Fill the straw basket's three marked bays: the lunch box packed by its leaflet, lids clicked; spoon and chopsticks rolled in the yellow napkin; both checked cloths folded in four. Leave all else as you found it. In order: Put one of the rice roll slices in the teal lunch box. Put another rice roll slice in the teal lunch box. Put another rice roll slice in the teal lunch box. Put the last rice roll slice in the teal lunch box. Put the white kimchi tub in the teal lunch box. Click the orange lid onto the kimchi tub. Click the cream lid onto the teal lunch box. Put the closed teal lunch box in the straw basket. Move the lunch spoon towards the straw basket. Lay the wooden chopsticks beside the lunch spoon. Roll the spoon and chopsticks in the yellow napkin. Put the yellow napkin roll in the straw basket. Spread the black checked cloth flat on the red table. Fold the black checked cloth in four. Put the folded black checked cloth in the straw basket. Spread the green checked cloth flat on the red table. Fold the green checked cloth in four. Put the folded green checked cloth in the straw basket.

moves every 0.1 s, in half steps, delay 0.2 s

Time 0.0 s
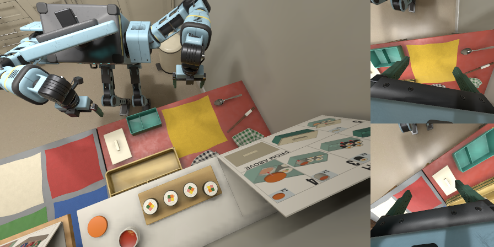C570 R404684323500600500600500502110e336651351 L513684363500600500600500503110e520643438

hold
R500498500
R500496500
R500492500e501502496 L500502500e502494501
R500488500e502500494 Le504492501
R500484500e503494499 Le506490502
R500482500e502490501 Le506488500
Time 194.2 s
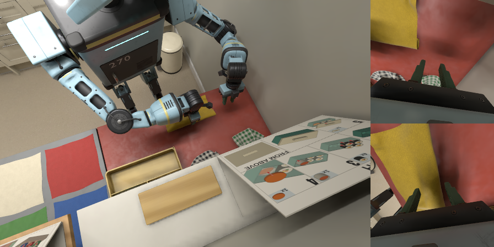C570 R518729339500600500536500407062e446668312 L568714358508598480593500536035e561682443

hold
R499526502500500500506
R499550504
R499542504
R500520500
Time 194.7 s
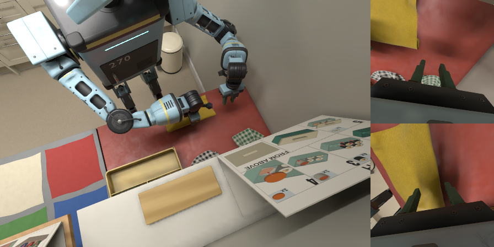C570 R518731339500600500536500407062e446669312 L568714358508598480593500536035e561682443

R500512500
R500512500
R500508500
hold
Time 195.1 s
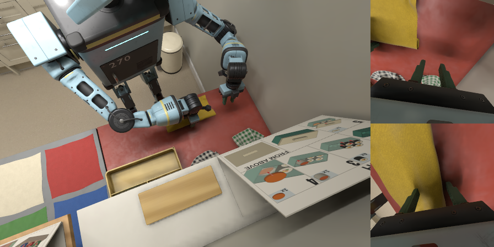C570 R518738339500600500536500407068e446672314 L568714358508598480593500536035e561682443

hold
R499500502500500500494
hold
R499500504
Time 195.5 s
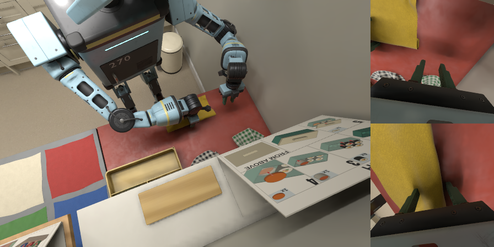C570 R518739339500600500536500407068e446672315 L568714358508598480593500536035e561682443

R498498506500500500494
hold
R499500504500500500494
hold
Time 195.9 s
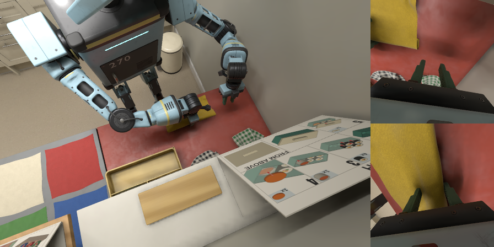C570 R518739340500600500536500407056e446672315 L568714358508598480593500536035e561682443

R499500502500500500494
hold
R497500501500500500494
hold
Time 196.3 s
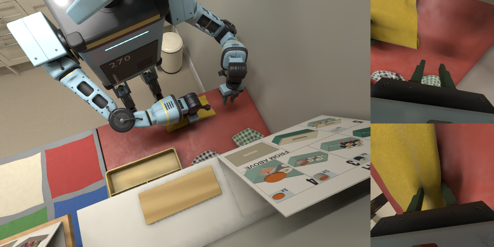C570 R518739341500600500536500407044e446673315 L568714358508598480593500536035e561682443

R500500500500500500494
hold
R500500500500500500494
hold
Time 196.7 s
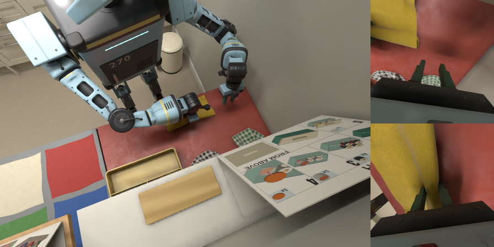C570 R517739341500600500536500407032e446673315 L568714358508598480593500536035e561682443

R500500500500500500494
hold
R500500500500500500494
hold
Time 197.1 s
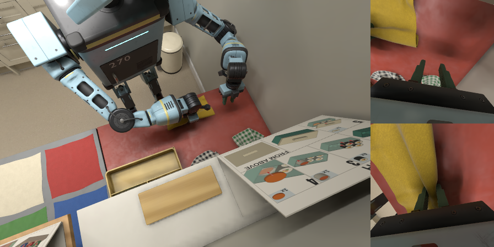C570 R517739341500600500536500407020e446673315 L568714358508598480593500536035e561682443

R500500500500500500495
hold
R500500500500500500495
hold
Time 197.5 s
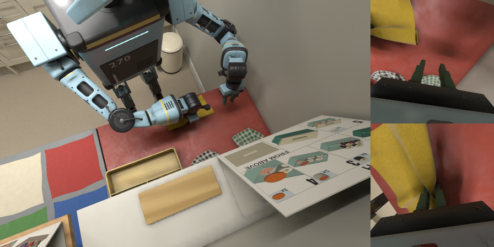C570 R517739341500600500536500407014e446673315 L568714358508598480593500536035e561682443

hold
hold
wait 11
R501494496
R502486494
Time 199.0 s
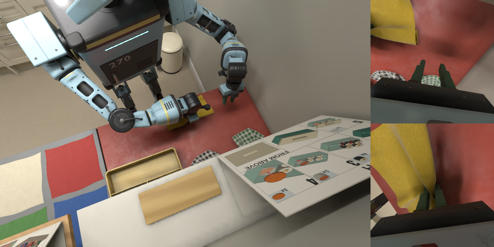C570 R517739341500600500536500407014e446673315 L568714358508598480593500536035e561682443

R502480494
R504478495500500500504
R508472488500500500504
R512466483
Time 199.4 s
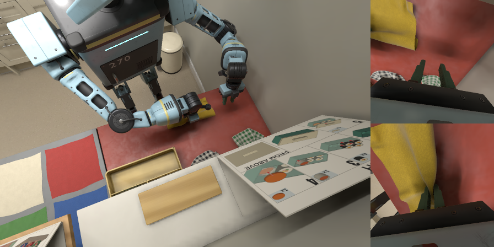C570 R518735340500600500536500407009e446671314 L568714358508598480593500536035e561682443

R515460479
R514462481
R508478488
hold
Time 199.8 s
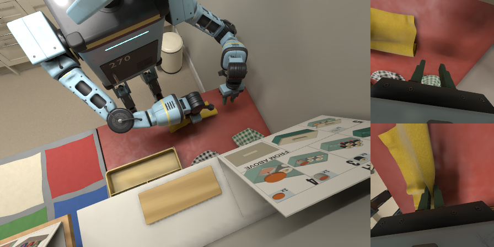C570 R520728336500600500536500407009e447667312 L568714358508598480593500536035e561682443

hold
R500498500
hold
hold
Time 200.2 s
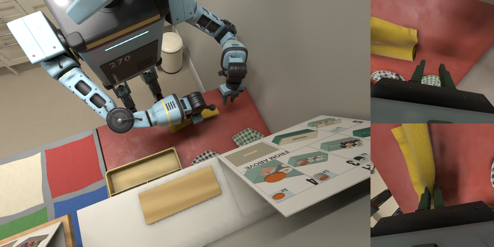C570 R521726335500600500536500407009e447666312 L568714358508598480593500536035e561682443

hold
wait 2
R510484482
R519468464e510484501
R523462459
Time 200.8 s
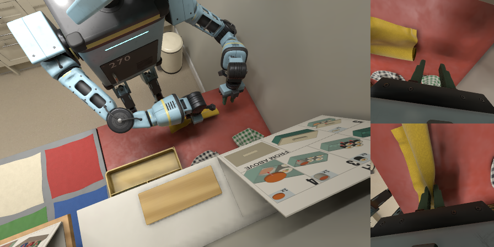C570 R521726335500600500536500407009e448666312 L568714358508598480593500536035e561682443

R523466461
R522466457
R522470450
R522472448
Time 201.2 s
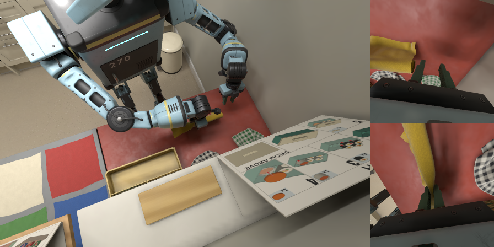C570 R526718327500600501536501407009e450661312 L568714358508598480593500536035e561682443

R524474451
R515488465498500499500
R507506485
R498522506
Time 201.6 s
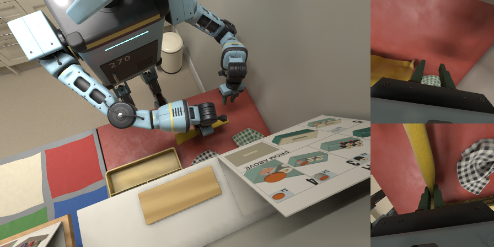C570 R530712315500600501536501407009e453654313 L568714358508598480593500536035e561682443

R491530522
R486532531
R484532537
R484530539
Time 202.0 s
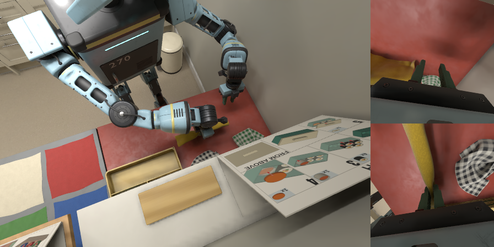C570 R530716316500600500536500407009e453656314 L568714358508598480593500536035e561682443

R484530539
R486528538
R486526538
R486524538
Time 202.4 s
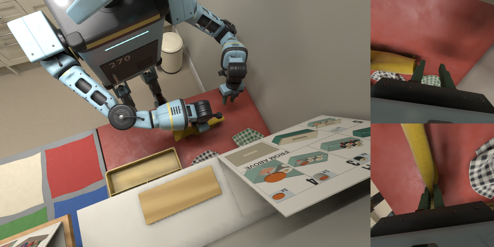C570 R527723324500600500536500407009e451662313 L568714358508598480593500536035e561682443

R487524536
R492514520
R496504507
hold
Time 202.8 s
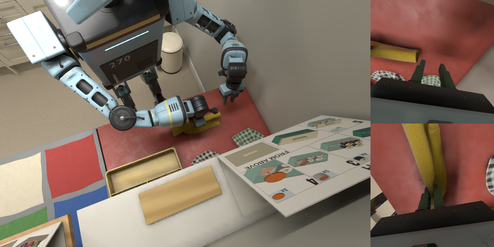C570 R524728332500600500536500407009e449666314 L568714358508598480593500536035e561682443

hold
hold
R500472494496500499500
R497444489492500498500
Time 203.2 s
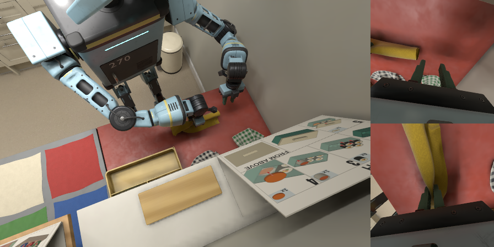C570 R524729333500600500536500407009e449666314 L568714358508598480593500536035e561682443

R496432486490500497500
R495436484489500496500
R487444473487500496500
R478452462489500496500e477484468
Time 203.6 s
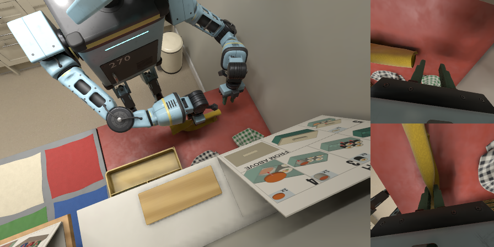C570 R523719331502600495536495407009e448662311 L568714358508598480593500536035e561682443

R471456458489500495500e471486464
R472458456487500494500
R474458456487500496500
R472460456489500496500
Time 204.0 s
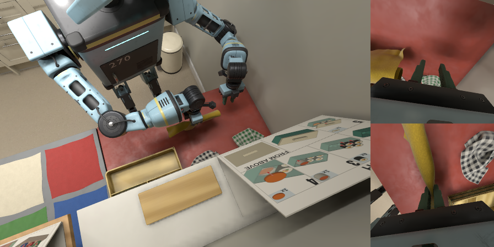C570 R519708324506599486536485408009e444657303 L568714358508598480593500536035e561682443

R463474449489500496500
R456490440490500497500
R452498437492500498500
R452498437492500498500
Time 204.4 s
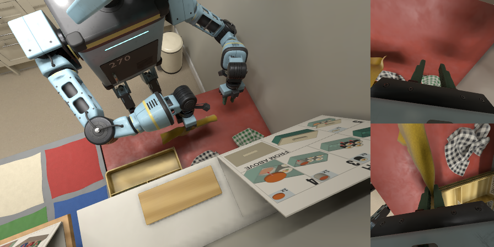C570 R512700313509597476535474410009e436652295 L568714358508598480593500536035e561682443

R452498437492500498500
R453498435490500497500
R452498437490500497500
R452498437492502498500
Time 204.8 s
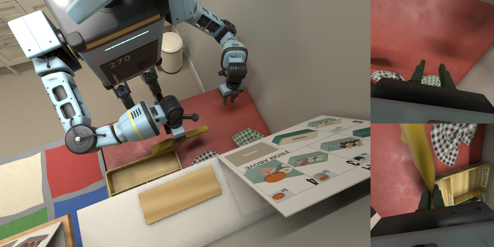C570 R501699299512595470535468412009e423651288 L568714358508598480593500536035e561682443

R453498435492502498500
R453498435490500497500
R454496438490500497500
R454496438492500498500
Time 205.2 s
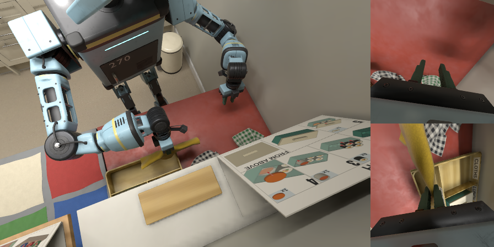C570 R491699285513592464533462414009e409650282 L568714358508598480593500536035e561682443

R452498437493500496500
R452498437491500495500
R462500440
R473504444496500499500
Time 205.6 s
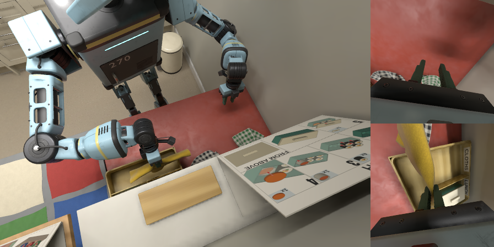C570 R480699271516590458532456416009e395649280 L568714358508598480593500536035e561682443

R478506443496500499500
R477506445496500499500
R475506444496500499500
R478508449
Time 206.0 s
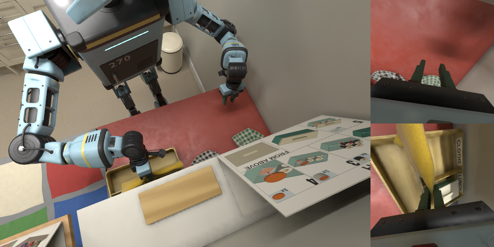C570 R473699258517588455532452418009e386648279 L568714358508598480593500536035e561682443

R486516471500500500500
R494524492502500501500
R499530502504500501500
R498530506506500502500
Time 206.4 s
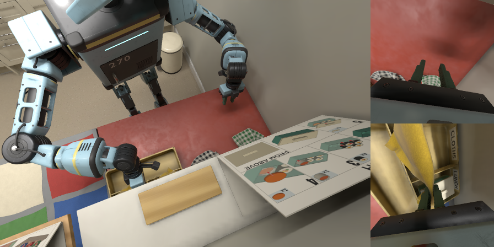C570 R468702248518587454532451419009e382649280 L568714358508598480593500536035e561682443

R495528517510500503500
R489528528515500507500
R488528532517500507500
R489526530517500507500
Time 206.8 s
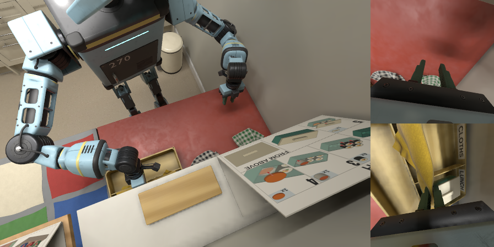C570 R468708250516589458532455417009e382651280 L568714358508598480593500536035e561682443

R490520526515500507500
R491512522513500504500
R492508520511500504500
R492508520511500505500
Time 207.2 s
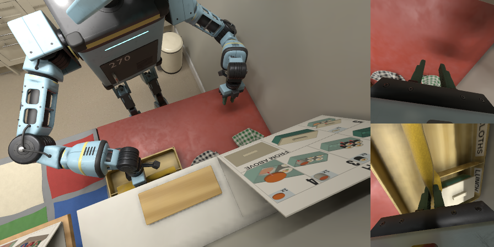C570 R465714256511594469534467412009e383653281 L568714358508598480593500536035e561682443

R494510519511500505500
R495508517511500504500
R496504511
R497502503502500501500
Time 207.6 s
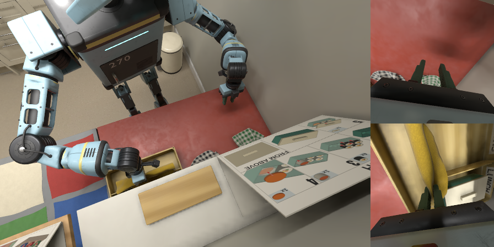C570 R464716260509597477535475410009e383654281 L568714358508598480593500536035e561682443

hold
hold
hold
hold
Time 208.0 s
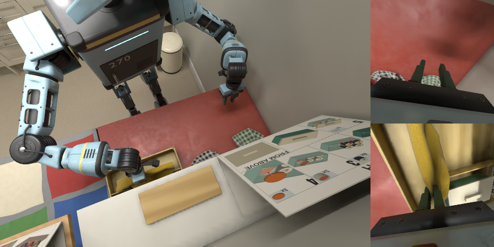C570 R463717262507598481535479409009e383654281 L568714358508598480593500536035e561682443

hold
hold
hold
hold
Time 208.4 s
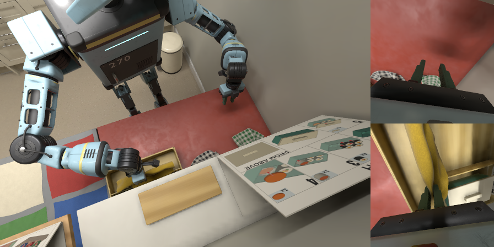C570 R463717262507598481535479409009e383654281 L568714358508598480593500536035e561682443

R501508504504500501500
R500518506509500505500
R500524506511500505500
R498524506510500503500
R498526506510500503500
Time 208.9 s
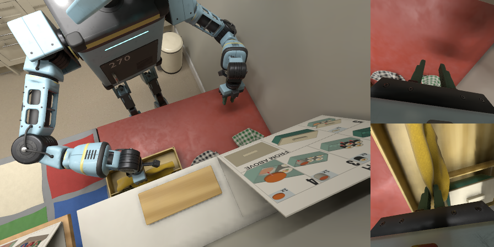C570 R463719263506599484536483408009e384655281 L568714358508598480593500536035e561682443

R501528504511500504500
R501530503511500505500
R499528502509500505500
R499524502508500502500
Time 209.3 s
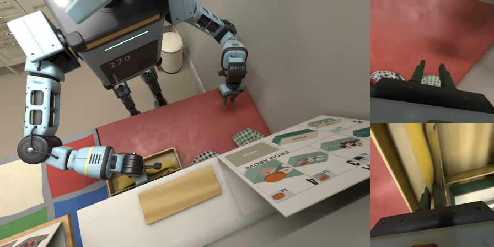C570 R463725264503600492536492407009e386657282 L568714358508598480593500536035e561682443

R501518498
R501514498502500501500
R500516500
R502516501504500501500
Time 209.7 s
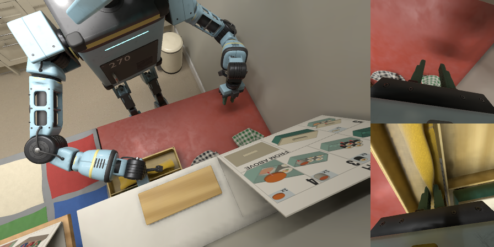C570 R463730264501600498536498407009e389660282 L568714358508598480593500536035e561682443

R500516500
hold
hold
hold
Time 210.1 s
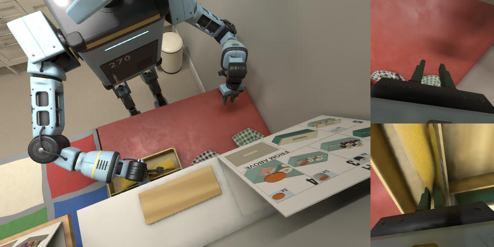C570 R463734264500600500536500407009e390661283 L568714358508598480593500536035e561682443

hold
hold
R501498498
hold
hold
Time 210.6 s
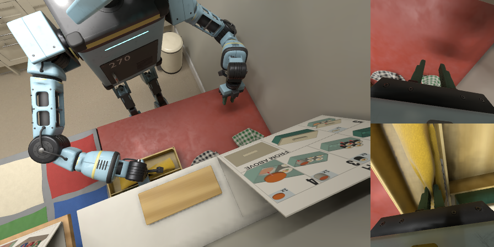C570 R463734264500600500536500407009e390661283 L568714358508598480593500536035e561682443

hold
R499502502500500500510
R499502504500500500513
R499502504
R499500504500500500504
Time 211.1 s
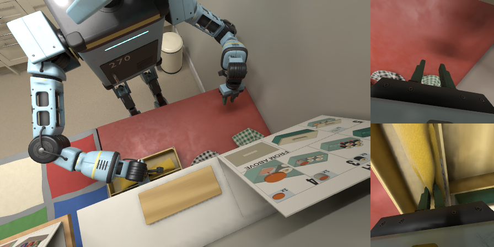C570 R463734264500600500536500407017e390661283 L568714358508598480593500536035e561682443

R499498504
R499496504
R499482502
R500466500
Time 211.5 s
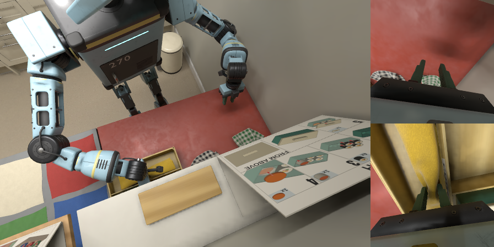C570 R463734265500600500536500407026e390662283 L568714358508598480593500536035e561682443

R500458500
R500458500500500500503
R501450503496500499500e492470491
R504442508490500497500
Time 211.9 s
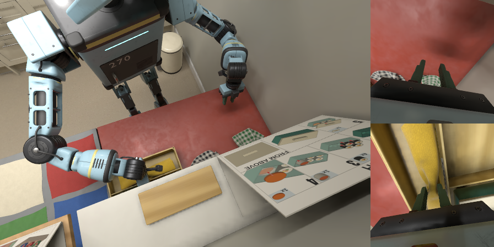C570 R463726265500600500536500407026e388659282 L568714358508598480593500536035e561682443

R504438508487500496500
R504444508489500496500
R501464503
R500488500498500499500
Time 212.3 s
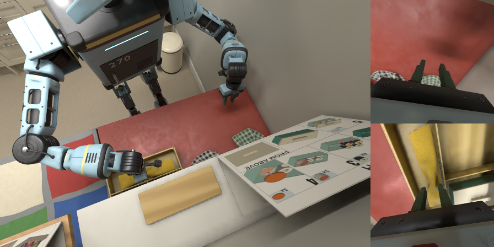C570 R463713266503600492536491407029e386653280 L568714358508598480593500536035e561682443

L500500500
hold
hold
hold
hold
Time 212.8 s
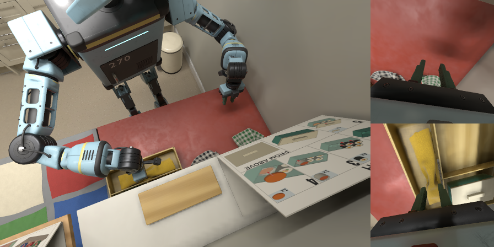C570 R463711267504599490536490407029e385651280 L568714358508598480593500536035e561682443

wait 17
R504500501500498500500 L499500497
R515500507497486501500 L496500486
R528500511493472502503 L493500475498500499500
R534498513492466504500 L490500470496500499500
R534498513492466504500 L491500468
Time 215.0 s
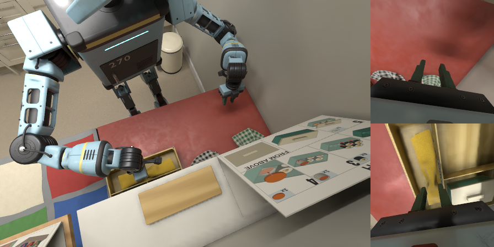C570 R465711267504599490540489409029e386651280 L568714357508598480593500536035e561683441

R534498513492466504500 L491500468498500499500
R533498514493466502500 L489500467496500499500
R533498514491466501500 L489500469
R533498514491466503500 L489500469496500499500
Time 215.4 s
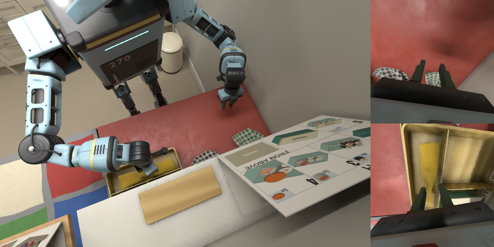C570 R472710270504599485563486423032e393650280 L566714350508597478593500536035e560685435

R535498515492466504500 L490500470
R536498513493466502503 L491500468496500499500
R534498513493466502500 L491500468
R534498513492466504500 L491500468496500499500
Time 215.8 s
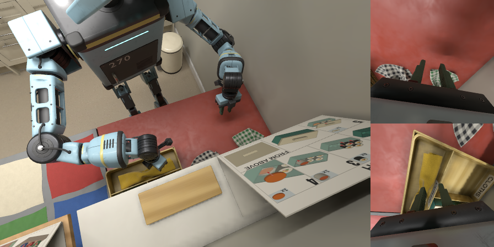C570 R480710273506598480581484443032e400649280 L563714343509597476593500536035e558687429

R536502507492468506500 L489504467
R537506503492470506500 L489508467496500499500
R536508499492470504500 L490508465
R536510499492470504500 L488510465496500499500
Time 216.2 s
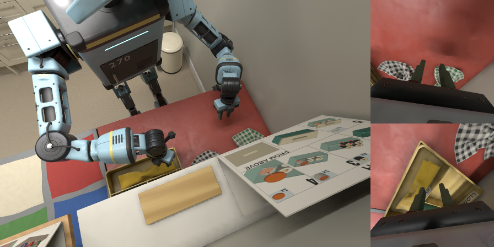C570 R488710276508597477593484467035e407648281 L561715336510596474593500536035e557688423

R536510499492470506500 L490510464494500498500
R536508499492470506497 L490508465
R538508499492470506500 L490508465496500499500
R536510499490470505500 L490510465496500499500
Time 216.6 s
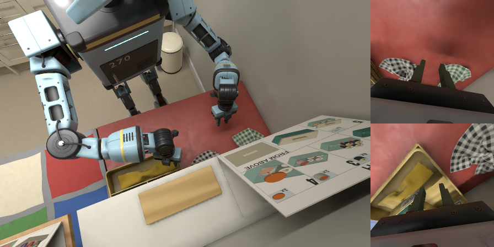C570 R496712275510596473599487490035e414648284 L559717328511595471593500536035e555690417

R536508499490470505500 L490510465497500497500
R536508499492470506500 L490508465495500496500
R538510499492470506500 L490508465
R538510499492470506500 L488510465496500499500
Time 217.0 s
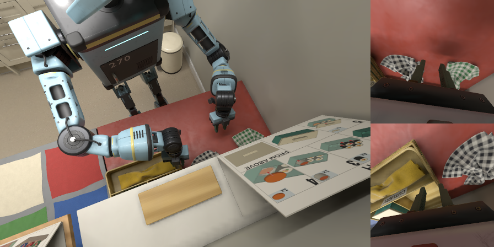C570 R504714275512594469599492514032e422648286 L557719320512594469593500536035e552690411

R537508501492470506500 L490510464496500499500
R534508500492472504500 L490510465496500499500
R526512496495482503500 L493512477
R517518493 L498514487
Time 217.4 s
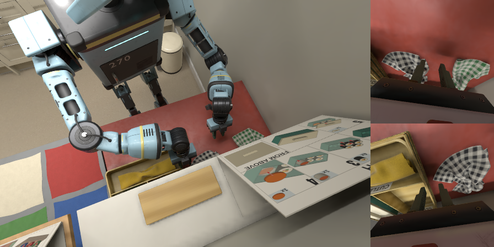C570 R512716275515593467593498537032e429648290 L554721312513593466593500536035e549691405

R513518493 L501516490
R511518493 L501516490
R511518493 L499516491
R510516495 L499514491
